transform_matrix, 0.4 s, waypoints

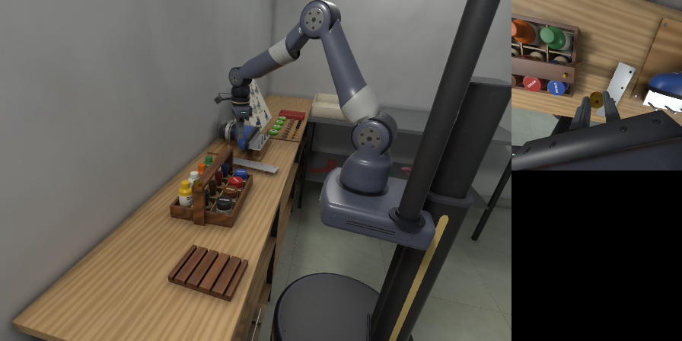R 544 -110 178, -1 -1 -100, 58 -81 0, 24. Base. Camera 121 884 564, 29 -84 -45, -93 -35 5
matrix: 0.814 0.581 -0.007 0.544 0.581 -0.814 -0.008 -0.110 -0.010 0.002 -1.000 0.178; gripper: 0.024
base: 0.000 0.000 0.000

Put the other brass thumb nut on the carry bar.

matrix: 0.619 0.786 -0.004 0.556 0.786 -0.619 -0.008 -0.052 -0.008 0.002 -1.000 0.190; gripper: 0.000
